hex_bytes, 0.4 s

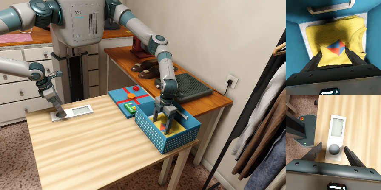R -366 718 853, 30 94 17, 48 0 -87, 95. L 187 739 804, 0 100 0, 53 0 -85, 100. Base. Camera 765, 7 56 83, 99 -12 0

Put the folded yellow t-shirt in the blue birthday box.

8F983488C80080080041783F8387FE800800800387800800800
